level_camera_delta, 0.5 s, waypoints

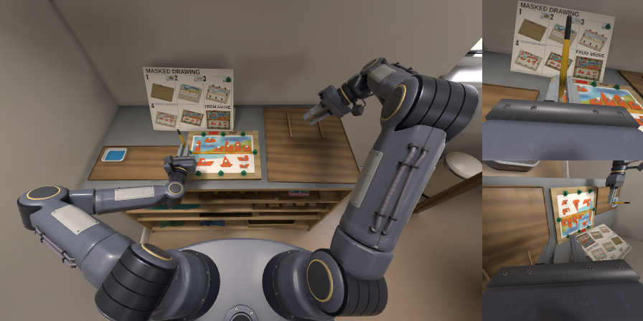R 246 497 515, -64 77 -1, -77 -64 0, 28. L -232 634 494, -2 12 99, 100 -5 3, 11. Base. Head 0 56. Camera 768, 0 83 56, 100 0 0

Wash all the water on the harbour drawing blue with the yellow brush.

R500500500 L392489514499467503489 B500500500 E500500
